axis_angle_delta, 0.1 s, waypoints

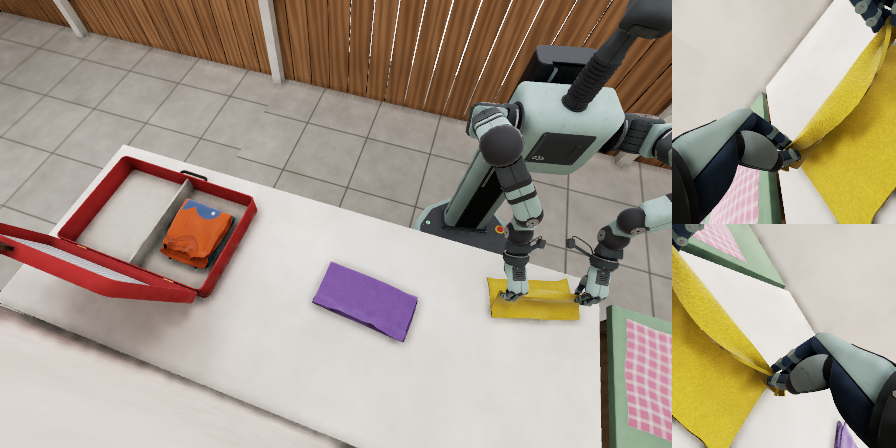R 509 -93 79, 14 3 -99, 98 14 14, 2, tips 12 29 106, 17 44 106, 1 44 107, -11 39 103. L 497 100 78, 15 -2 -99, -98 10 -15, 2, tips 13 -30 105, 14 -46 106, 4 -44 106, -10 -38 103. Base. Camera 886 -561 1082, -48 -6 -87, -12 99 0

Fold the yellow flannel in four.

right position: -0.6 0.0 -1.8; rotation: -0.14 0.99 0.02 2.6; gripper: 0.0; thumb: 0.4 2.6 -1.1; index: -0.1 -1.7 -0.7; middle: 0.2 -1.0 -0.5; ring: 0.0 0.1 0.0
left position: -0.8 0.0 -1.8; rotation: 0.15 0.99 -0.03 1.1; gripper: 0.0; thumb: 0.3 -2.3 -0.9; index: 0.3 1.4 -0.6; middle: 0.0 0.7 -0.4; ring: 0.0 0.0 0.0
base: 0.0 0.1 0.0
